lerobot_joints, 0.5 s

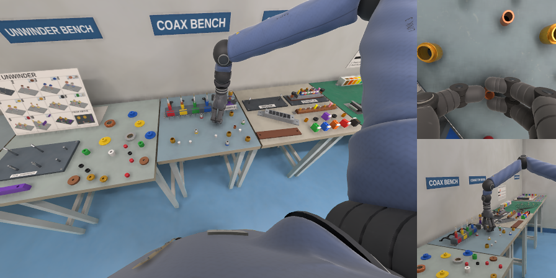R joints 115 34 -126 109 -63 15 15, 725 -190 11, -4 2 -100, -84 54 4, 0, tips 0 -13 159, 15 7 160, -15 11 160. Torso joints 556. Base. Camera 133 -19 567, 63 -11 -77, -18 -98 0
{"j1.pos": 115.5, "j2.pos": 33.8, "j3.pos": -126.2, "j4.pos": 109.4, "j5.pos": -62.9, "j6.pos": 14.9, "j7.pos": 14.8, "grip.pos": 0, "thumb_x.pos": 0.0, "thumb_y.pos": -13.3, "thumb_z.pos": 158.7, "index_x.pos": 15.2, "index_y.pos": 7.1, "index_z.pos": 160.0, "middle_x.pos": -15.2, "middle_y.pos": 11.3, "middle_z.pos": 160.4, "t1.pos": 556.2, "forward.pos": 0.0, "left.pos": 0.0, "turn_left.pos": 0.0}

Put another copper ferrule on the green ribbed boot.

{"j1.pos": 120.7, "j2.pos": 30.7, "j3.pos": -123.1, "j4.pos": 104.9, "j5.pos": -66.8, "j6.pos": 24.6, "j7.pos": 13.7, "grip.pos": 0, "thumb_x.pos": 0.0, "thumb_y.pos": -9.1, "thumb_z.pos": 156.0, "index_x.pos": 15.2, "index_y.pos": 5.2, "index_z.pos": 158.3, "middle_x.pos": -15.2, "middle_y.pos": 7.9, "middle_z.pos": 158.5, "t1.pos": 556.3, "forward.pos": 0.0, "left.pos": 0.0, "turn_left.pos": 0.0}
